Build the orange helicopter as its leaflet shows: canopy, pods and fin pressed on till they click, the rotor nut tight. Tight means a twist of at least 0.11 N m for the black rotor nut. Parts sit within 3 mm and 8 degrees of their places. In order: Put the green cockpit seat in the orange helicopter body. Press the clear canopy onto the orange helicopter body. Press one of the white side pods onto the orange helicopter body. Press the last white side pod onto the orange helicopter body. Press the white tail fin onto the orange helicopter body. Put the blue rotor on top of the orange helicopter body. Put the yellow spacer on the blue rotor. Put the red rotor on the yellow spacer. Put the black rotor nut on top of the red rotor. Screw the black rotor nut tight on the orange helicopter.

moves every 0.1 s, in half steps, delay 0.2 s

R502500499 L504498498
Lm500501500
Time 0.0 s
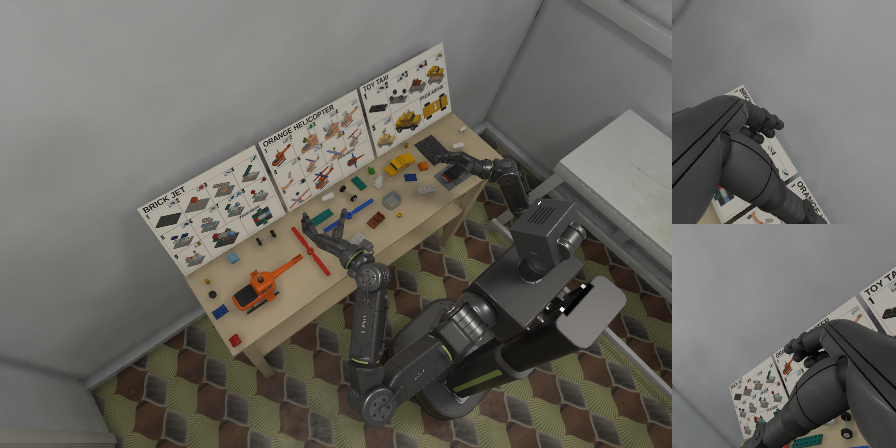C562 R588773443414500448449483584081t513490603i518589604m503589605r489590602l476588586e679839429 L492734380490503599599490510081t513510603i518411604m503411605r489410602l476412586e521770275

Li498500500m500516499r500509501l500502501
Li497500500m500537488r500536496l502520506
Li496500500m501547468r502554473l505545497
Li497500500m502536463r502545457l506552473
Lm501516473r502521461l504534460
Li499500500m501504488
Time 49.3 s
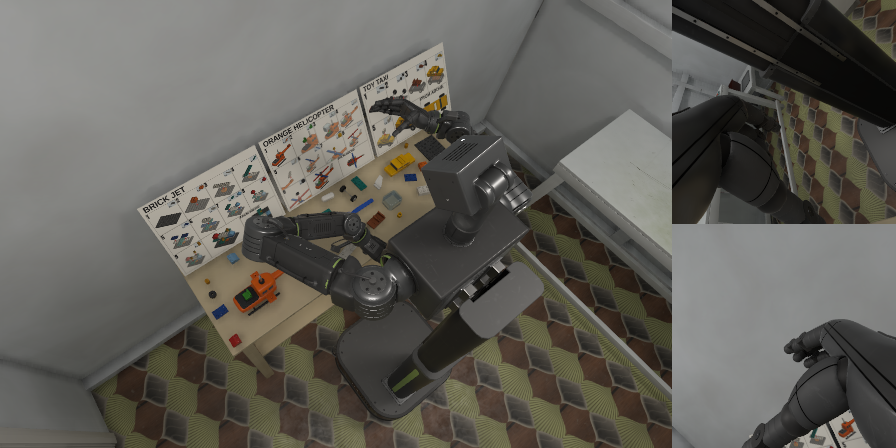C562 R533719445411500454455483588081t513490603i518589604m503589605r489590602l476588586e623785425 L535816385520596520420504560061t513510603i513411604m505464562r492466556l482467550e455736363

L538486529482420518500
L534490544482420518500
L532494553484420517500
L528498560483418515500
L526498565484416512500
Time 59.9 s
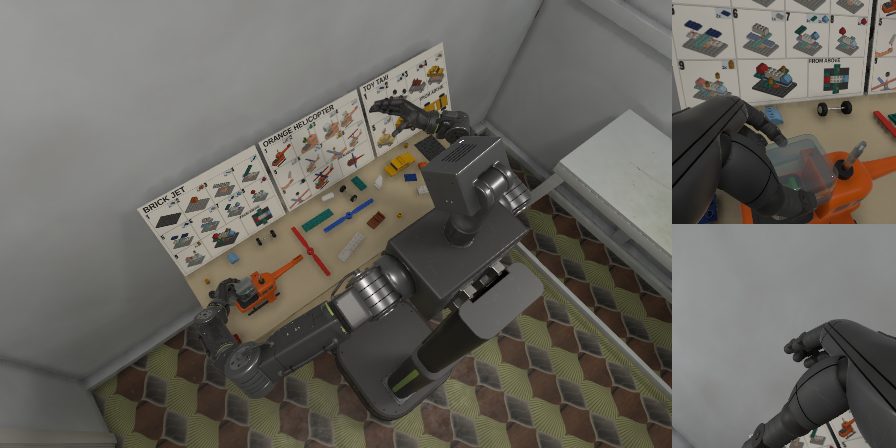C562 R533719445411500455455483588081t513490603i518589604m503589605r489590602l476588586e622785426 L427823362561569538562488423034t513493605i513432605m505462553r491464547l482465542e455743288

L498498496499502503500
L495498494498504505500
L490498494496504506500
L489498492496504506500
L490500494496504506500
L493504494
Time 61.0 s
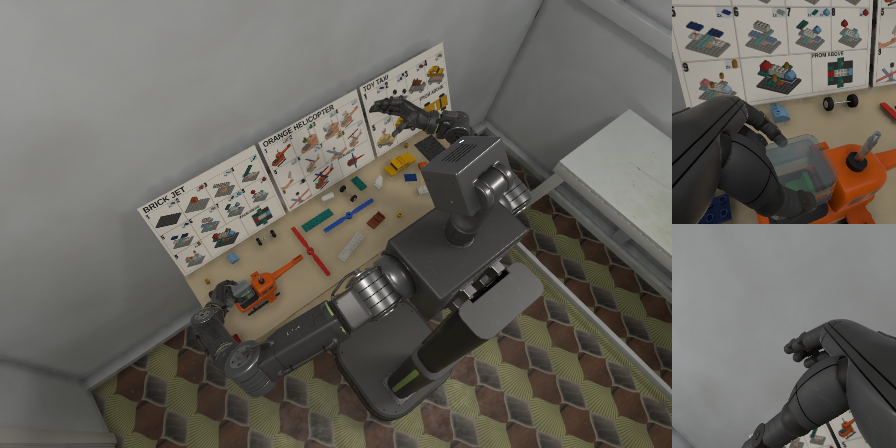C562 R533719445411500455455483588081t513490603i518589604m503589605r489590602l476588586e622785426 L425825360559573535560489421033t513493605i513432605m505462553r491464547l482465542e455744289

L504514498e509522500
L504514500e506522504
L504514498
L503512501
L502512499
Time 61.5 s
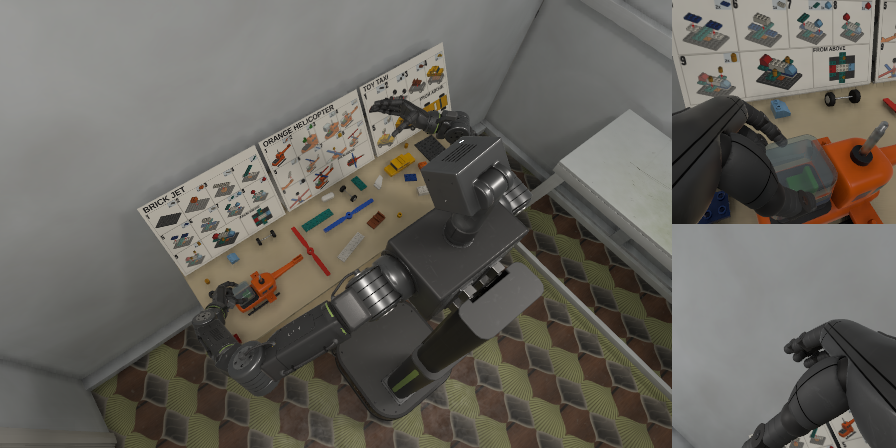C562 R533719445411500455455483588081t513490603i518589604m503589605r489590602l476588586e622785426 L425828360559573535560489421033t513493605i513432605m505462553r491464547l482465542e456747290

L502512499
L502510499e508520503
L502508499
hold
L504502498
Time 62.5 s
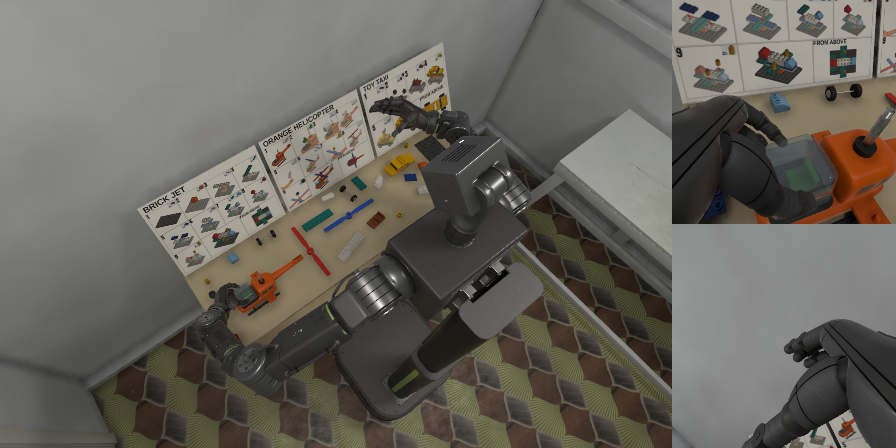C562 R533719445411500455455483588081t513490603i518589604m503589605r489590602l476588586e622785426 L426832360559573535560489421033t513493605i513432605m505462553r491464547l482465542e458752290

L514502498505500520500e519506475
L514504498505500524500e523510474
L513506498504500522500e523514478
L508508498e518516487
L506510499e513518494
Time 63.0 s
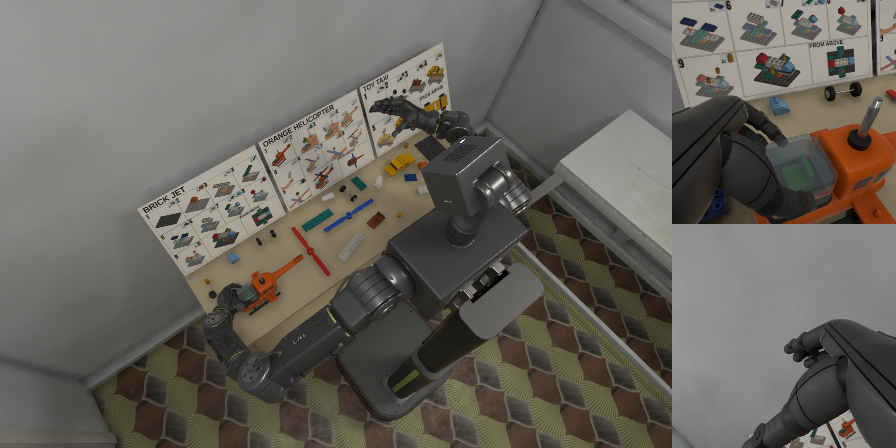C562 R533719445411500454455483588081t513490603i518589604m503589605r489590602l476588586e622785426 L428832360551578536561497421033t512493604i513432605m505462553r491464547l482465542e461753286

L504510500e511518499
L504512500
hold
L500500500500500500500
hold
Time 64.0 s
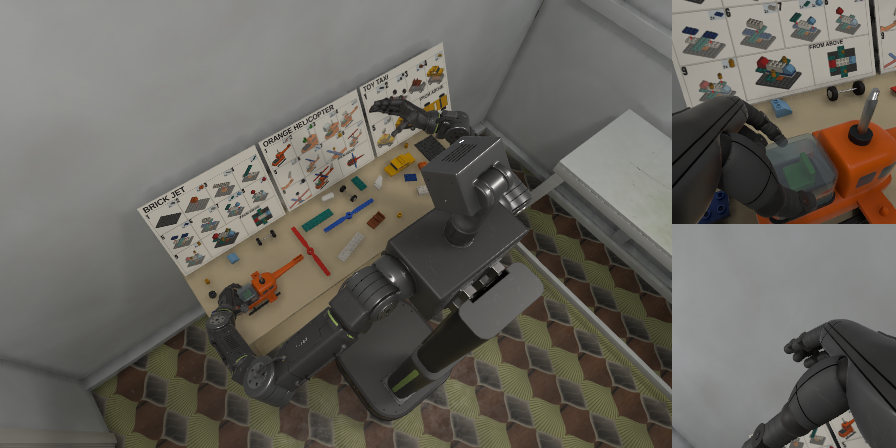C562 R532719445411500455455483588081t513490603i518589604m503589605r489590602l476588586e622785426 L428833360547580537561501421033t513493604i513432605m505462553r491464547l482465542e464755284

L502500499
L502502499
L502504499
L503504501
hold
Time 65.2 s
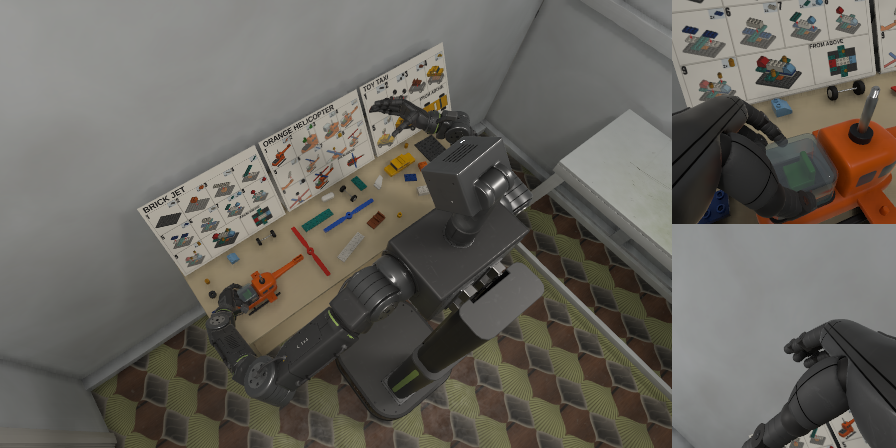C562 R533719445411500455455483588081t513490603i518589604m503589605r489590602l476588586e622785426 L428833360547580537561501421033t513493604i513432605m505462553r491464547l482465542e464756284

Ri497500500m502464463r502456456l506448473
Rm501484473l504466460
Rm501496488
Rm500499494l500500488
Rm500500496r500500498l501500497 L502498499
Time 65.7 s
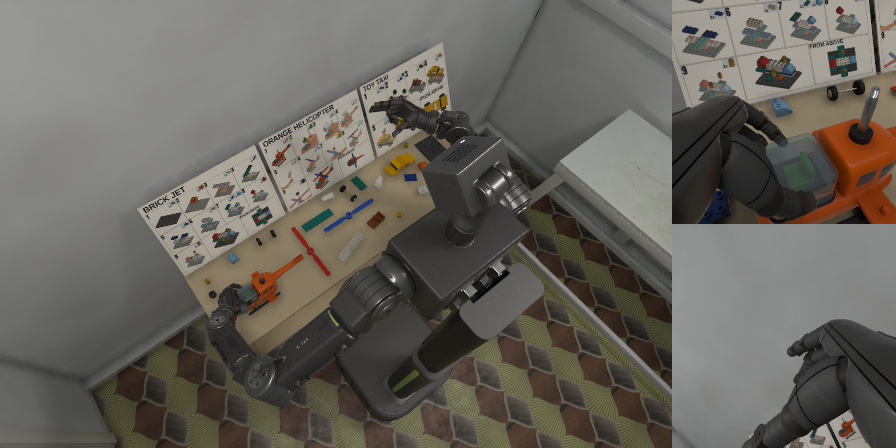C562 R533719445411500455455483588061t513490603i513589604m505537568r491533561l482531558e622785426 L428833360547580537561501421033t513493604i513432605m505462553r491464547l482465542e464756284

Rm500500497r500500498l500500498
hold
Rr500500498
Rl500501499
Lt501491500i501509500
Rr500501499 Lt500499500i500501500
Lt500501500i500499500
Lt500501500i500499500
Lt500502500i500498500
Lt500502500i500498500
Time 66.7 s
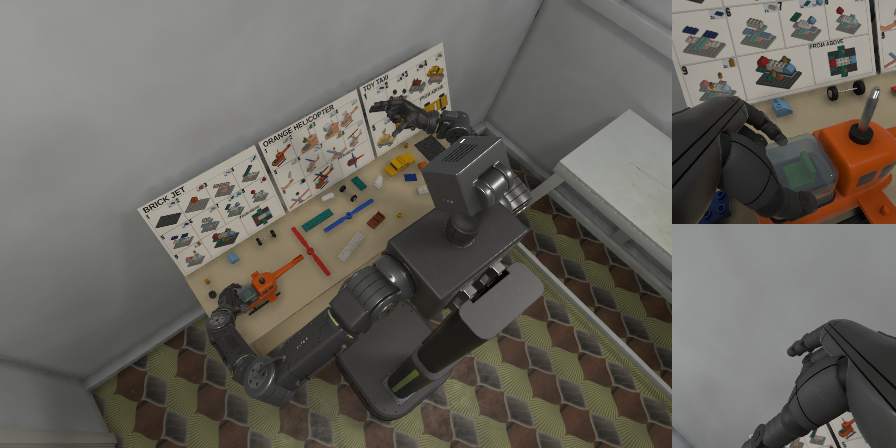C562 R533719445411500455455483588061t513489603i513589604m505537562r491534556l482533550e622785426 L427833360547580537561501421036t513495604i513430605m505462553r491464547l482465542e464756284

Lt500508500i500491500m500501503r500500501l500501501
Lt500506500m500500505r500500503l500502504
Lt500504500m500500505r500501503
Lm500500505r500502506l501501505
R509508505505498497500t500505501i500496501 L500490500m500500505
R520528515516494492500t500510501i500490501 L498470501l501500503
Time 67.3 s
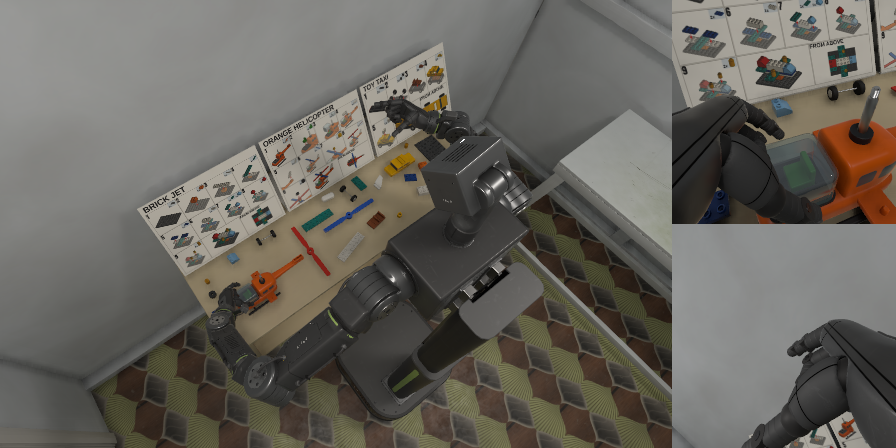C562 R533719445411500455455483588061t513489603i513589604m505537562r491534556l482533550e622785426 L427833360547580537561501421048t513502604i513421605m505463558r491465550l481467546e464756284

R536554529531490485500t500511503i500489503r500500499 L492448515m500500502r500500502
R555580545546484480500t500502500i500498500e584474482 L485432543
R567600557555480476500t500502500i500498500e576478479 L483422572l500500501
R575610564563478475500t500516500i500483500m500500498r500500499l501500499e559482479 L484414596
R577616565567476473500t500499499i500501499m500499500r500500501l501500500e541486485 L502412603
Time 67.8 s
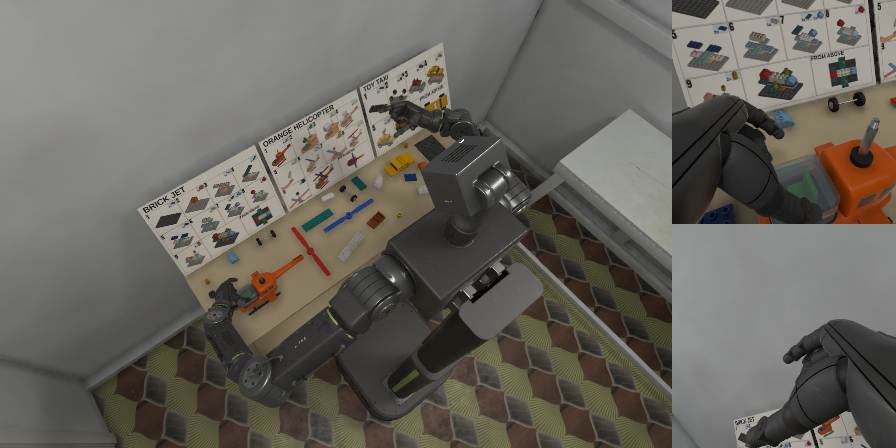C562 R538728449414515451449473581047t513498605i513580606m505537562r491534555l482533550e631782424 L426826363547580537561501421047t513502604i513421605m505463562r491466555l482467549e462751283

R578618563570476471500t500502500i500498500e531488490 L535412598
R577620561570474469500t500493499i500508499m500500501r500500501l500500501 L571416584
R579620560570474469500e537472507 L602422567
R578622558570474469500e545462512 L618430553
R577622561571476468500e557448517 L621438545
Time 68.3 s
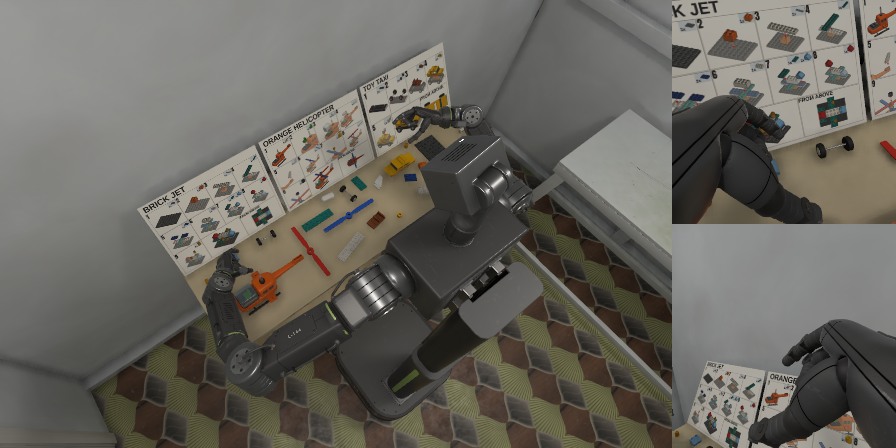C562 R552752462428552453431454556042t513502605i513576606m505536562r492534556l482533550e640780421 L430810382547581536561500421047t513502604i513421605m505463562r491466555l482467550e455744288

R577624559571476468500e560438520 L610446536
R575624560570476467500e548446517 L589456529
R577624559569476467500e540452514 L565468520
R577624559570476467500e529462510
R576626557570476467500e520476506
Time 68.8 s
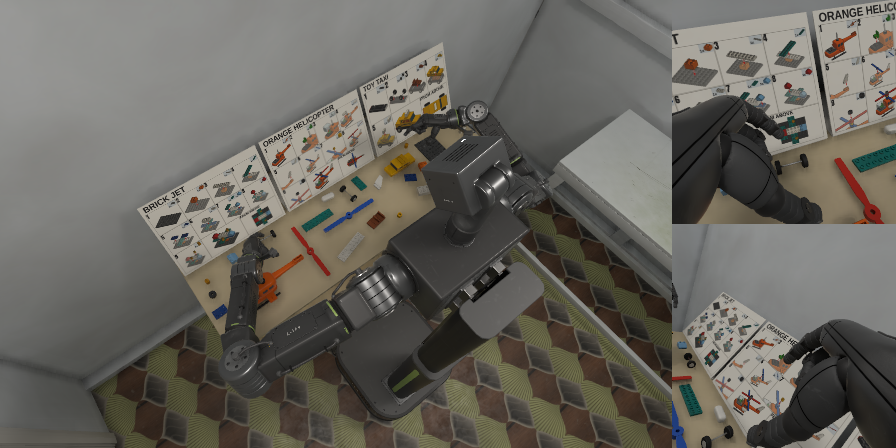C562 R567777475448581475415452521045t513500605i513578605m505537562r492534556l482533550e649771423 L450799389547581537561501421047t513502604i513421605m505463562r491466555l482467550e453735287

R576626557570476467500e509490500
R576626557570476467500e500504496
R575628555569476467500e496512491
R574626553569476467500e492518488
R570622551565478469500e490520487
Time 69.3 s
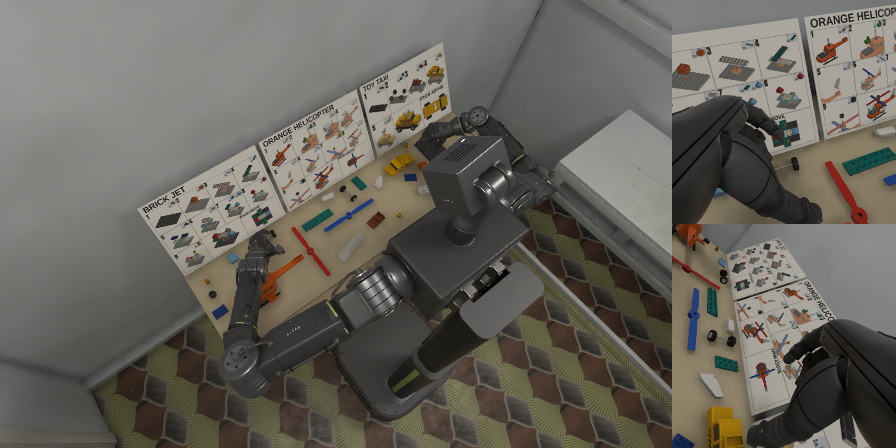C562 R582802487468594509406469488045t513500605i513578605m505537562r492534556l482533550e653767424 L453798391547580537561501421047t513502604i513421605m505463562r491466555l482467550e453734287

R563608545558480473500
R550586536547484478500
R536560525534490484500
R520534515522494490500
hold
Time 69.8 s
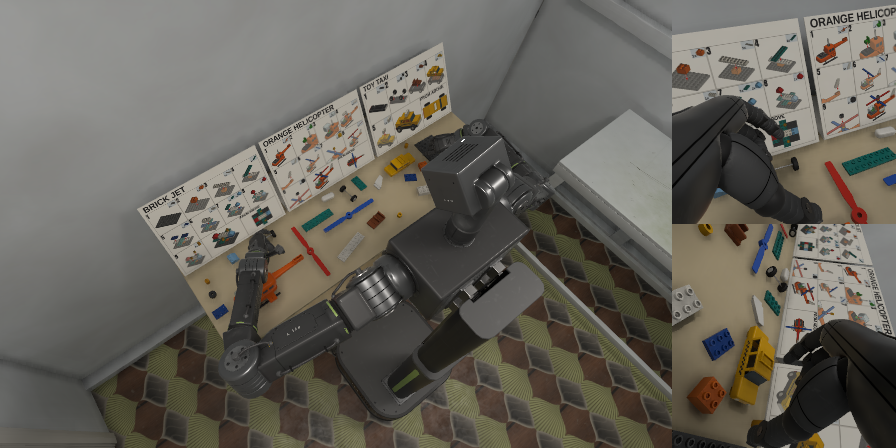C562 R595823498481589541406495467045t513500605i513578605m505537562r492534556l482533550e650771422 L453798391547580537561501421047t513502604i513421605m505463562r491466555l482467550e453734287

hold
hold
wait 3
R501498497 L504500498
hold
hold
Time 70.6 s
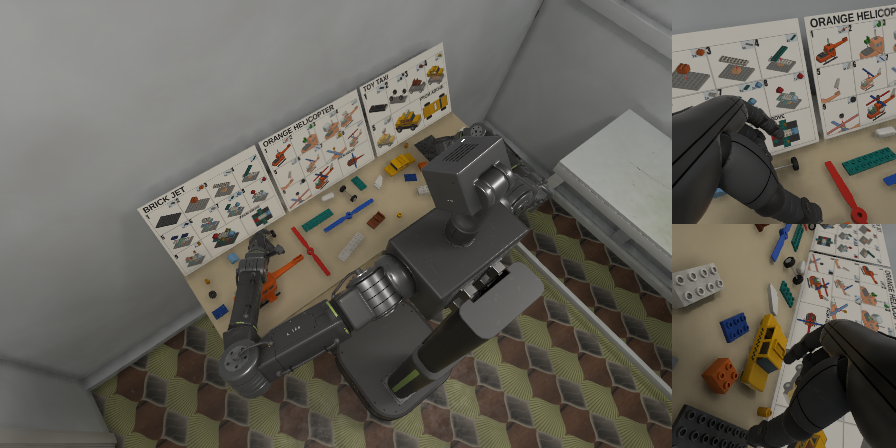C562 R597826499483587547406500466045t513500605i513578605m505537562r492534556l482533550e650772421 L453798391547580537561501421047t513502604i513421605m505463562r491466555l482467550e453734287

L504498498
hold
hold
hold
hold
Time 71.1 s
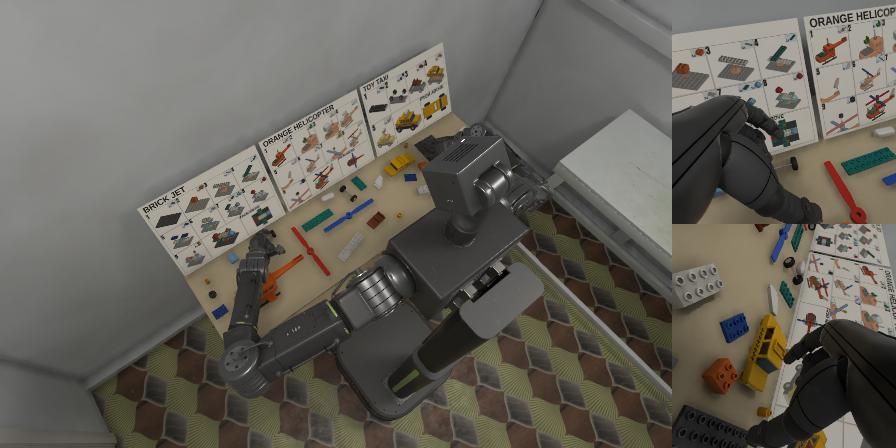C562 R597826499483587547406500466045t513500605i513578605m505537562r492534556l482533550e650772421 L454798391547580537561501421047t513502604i513421605m505463562r491466555l482467550e453735287

B500493500
B499480500
L505498502 B499466501
R513504505 B498455501
B498447501
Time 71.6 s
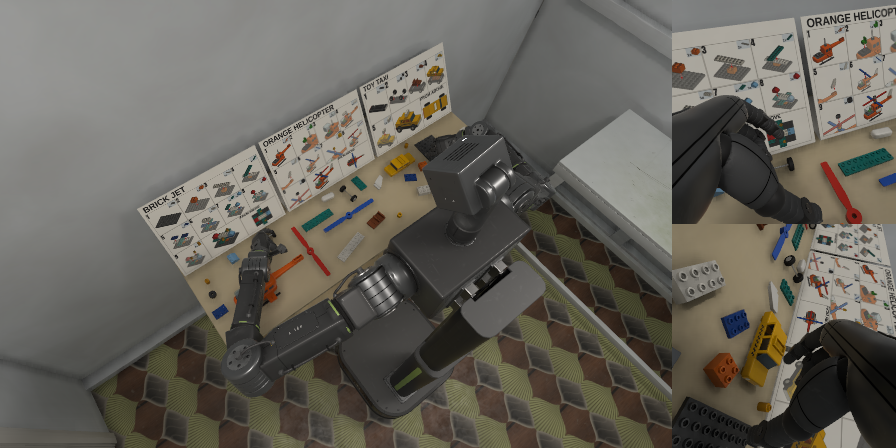C562 R600825501483587547406501466045t513500605i513578605m505537562r492534556l482533550e653772423 L457798393547580537561501421047t513502604i513421605m505463562r491466555l482467550e456735289

B498444501
B498446502
B498454502
B498465501
B499480500
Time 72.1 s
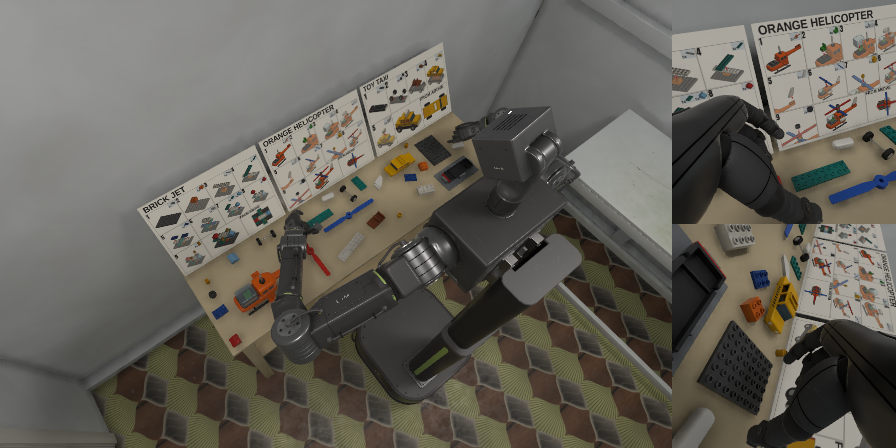C562 R623826518482587547406500465045t513500605i513578605m505537562r492534556l482533550e674772439 L481798409547580537562501421047t513502604i513421605m505463562r491466555l482467550e478735303

hold
hold
hold
hold
R505502502
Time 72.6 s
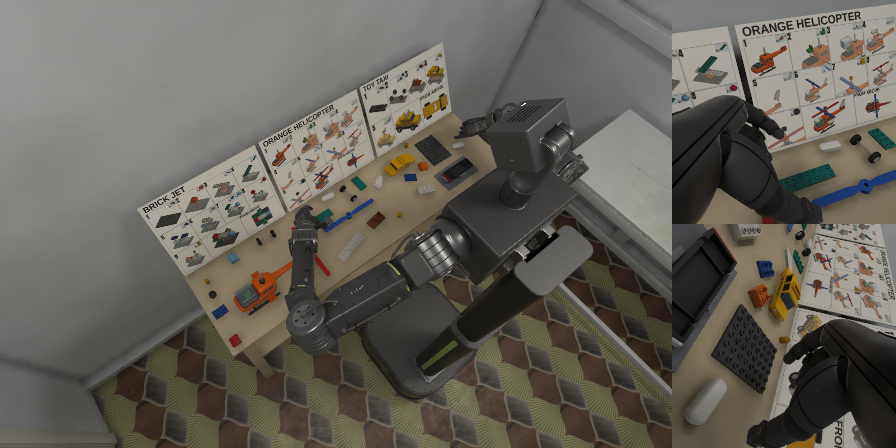C562 R628826522483587547406500465045t513500605i513578605m505537562r492534556l482533550e682772444 L486798412547580537562501421047t513502604i513421605m505463562r491466555l482467550e486734309

hold
hold
hold
hold
R506520499
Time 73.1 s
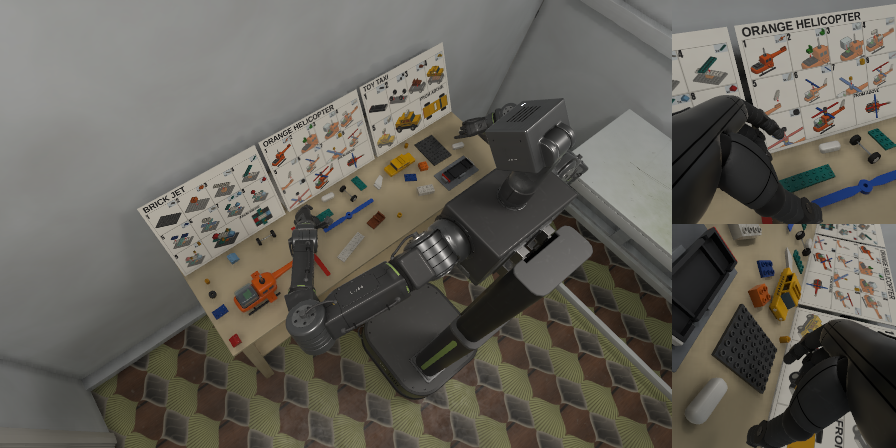C562 R629826522482587547406500465045t513500605i513578605m505537562r492534556l482533550e682772444 L486798413547580537562501421047t513502604i513421605m505463562r491466555l482467550e486735309

R512542503
R516556506
R514554507500502500500
R511540504
hold
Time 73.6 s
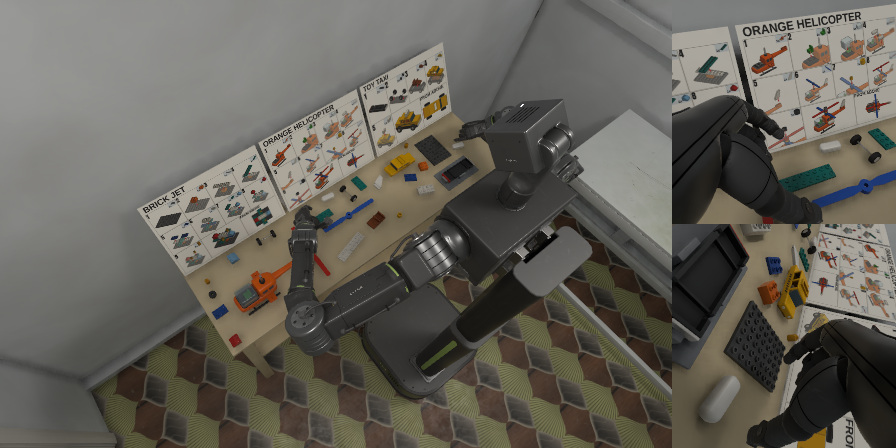C562 R630832523482587547406500465045t513500605i513578605m505537562r492534556l482533550e680773445 L486798412547580537562501421047t513502604i513421605m505463562r491466555l482467550e486735309

R504508498
hold
hold
hold
R501520506
R499542512
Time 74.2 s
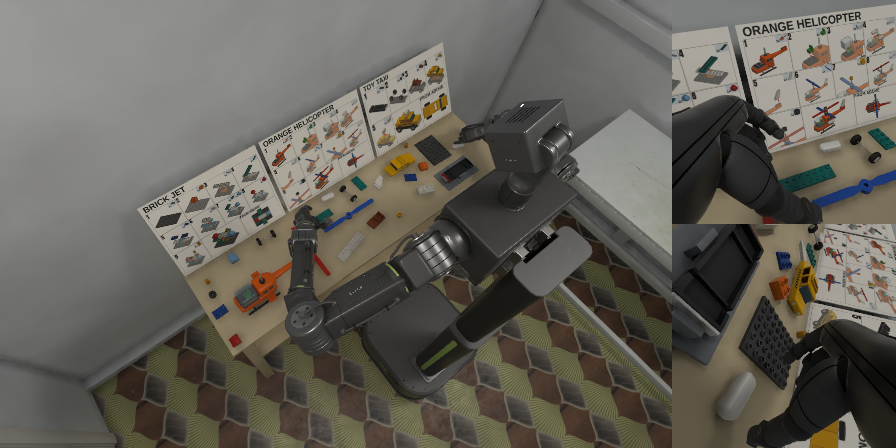C562 R631836523483587547406500466045t513500605i513578605m505537562r492534556l482533550e677775445 L486798412547580537562501421047t513502604i513421605m505463562r491466555l482467550e486735309

R498554514
R495556513
R495550513
R496544511
R496532506
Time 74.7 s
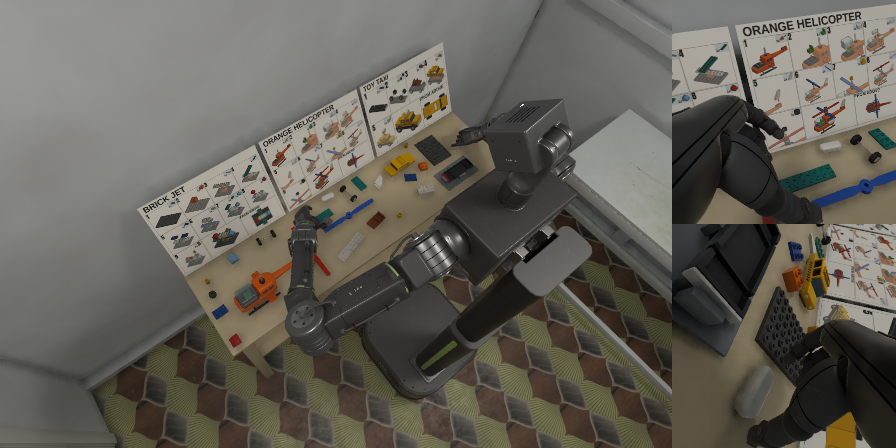C562 R630844525483587547406500466045t513500605i513578605m505537562r492534556l482533550e672777448 L486798413547580537562501421047t513502604i513421605m505463562r491466555l482467550e486735309

hold
hold
Rt500502500i500498500
Rt500505500i500495500
R502498499
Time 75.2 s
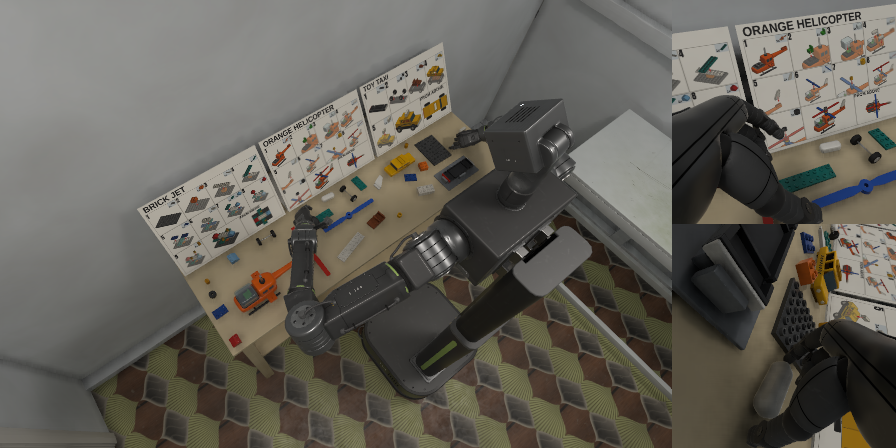C562 R630849527483587547406500466045t513500605i513578605m505537562r492534556l482533550e666778451 L486798412547580537562501421047t513502604i513421605m505463562r491466555l482467550e486735309

Rt500504500i500495500
Rt500504500i500495500
Rt500504500i500495500
Ri500495500
Rt500501500i500498500
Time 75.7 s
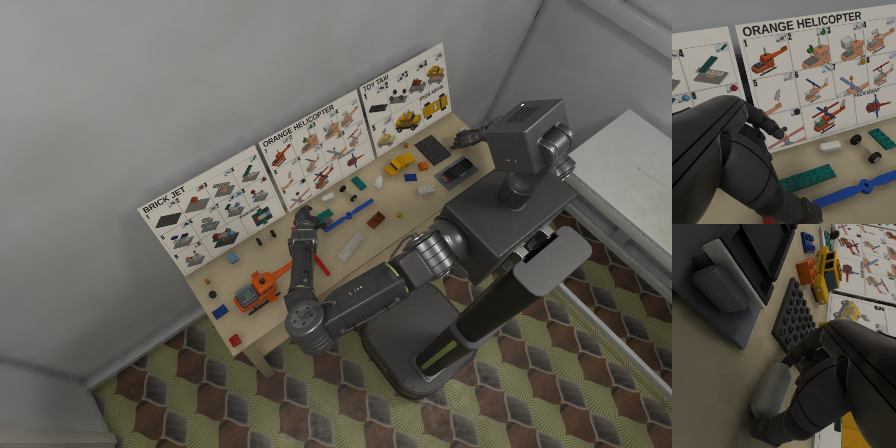C562 R630849527483587547406500466035t513506605i513571605m505537562r492534556l482533550e666778451 L486798412547580537562501421047t513502604i513421605m505463562r491466555l482467550e486735309

Rt500507500i500493500m500500499r500500498l500500499
Rt501513500i501487499m500500497l500500498
Rt501515499i501485498r500500497l501500498
Rt501516499i502484498m500500497l501500498
Rt501516498m500500497r500500498l501500498
Ri501485498r500500498
Rm500500497r500500498l500500498
hold
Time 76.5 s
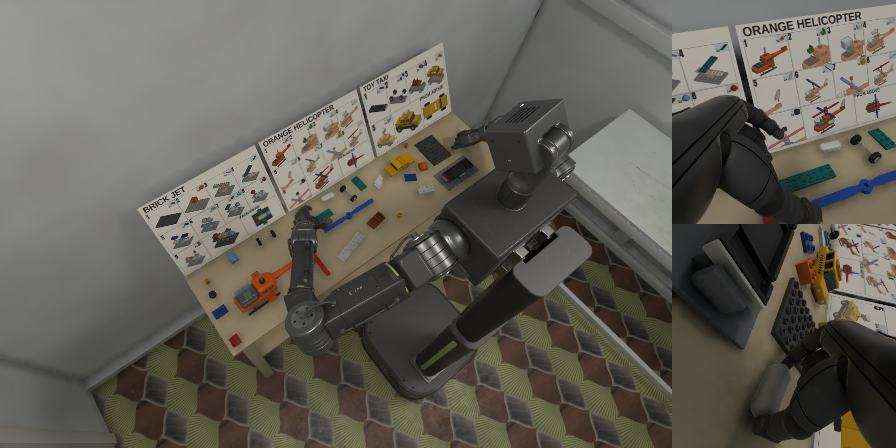C562 R630849527483587547406500466032t513508605i513568606m505537558r492534552l483533547e666778451 L486798412547580537562501421047t513502604i513421605m505463562r491466555l482467550e486735309

Rm500500498r500500498l500500498
R502496499m500500498r500500498
R502476499
R498454496m500501498r500501498l500501498
R486438484499498498500
R468436471498496496500
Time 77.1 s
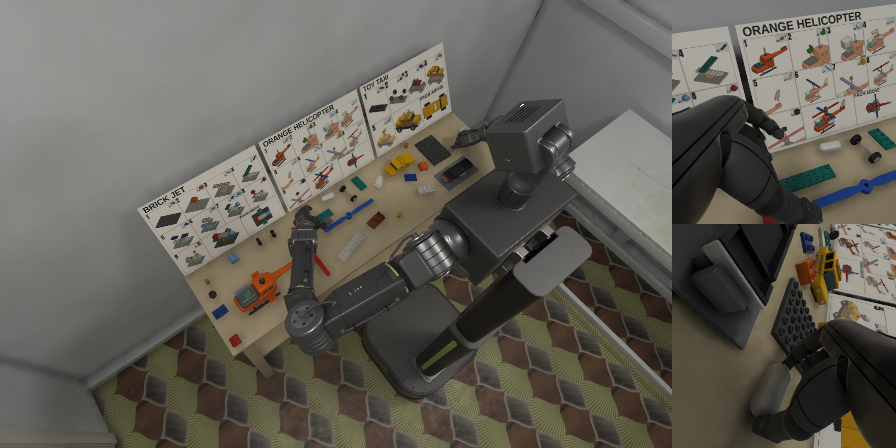C562 R630848527483587547406500466032t513508605i512568605m505537554r492533549l482533545e667778450 L486798412547580537562501421047t513502604i513421605m505463562r491466555l482467550e486735309

R441444446494492492500
R418452424492490488500
R403454407494492487500t500516499r500501499l500501500
R398448398496494486500
R403436393501500488500
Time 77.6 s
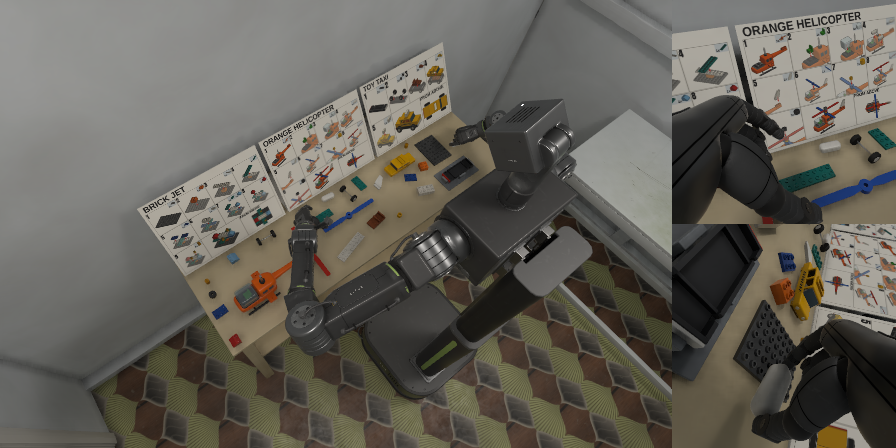C562 R623837521485588545407503463033t513508605i512568605m505538553r492534548l482534543e675776446 L486798412547580537562501421047t513502604i513421605m505463562r491466555l482467550e486735309

R410424394505508491500
R423416399509514496500
R436414411511518499500
R452422427510518502500
R465438446508514503500
